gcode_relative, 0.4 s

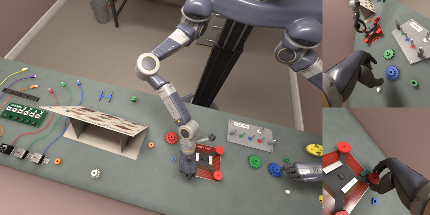R 612 -37 60, 2 0 -100, 92 39 1, 35, tips 15 20 124, 24 69 125, 6 70 125, -10 43 56, -22 41 51. L 484 400 113, 0 0 -100, -22 97 0, 35, tips 14 -13 124, 15 -81 125, 6 -44 74, -10 -40 66, -21 -39 59. Base. Camera 789 -143 921, -45 -12 -88, -32 95 3

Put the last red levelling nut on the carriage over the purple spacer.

T1 G91 G1 X0.2 Y-0.6 Z-12.0 A-0.4 B0.0 C-0.1 S20.4
T1 M100 (thumb) 0.9 0.0 0.0
T2 G91 G1 X0.0 Y0.0 Z0.0 A0.0 B0.0 C0.0 S34.6
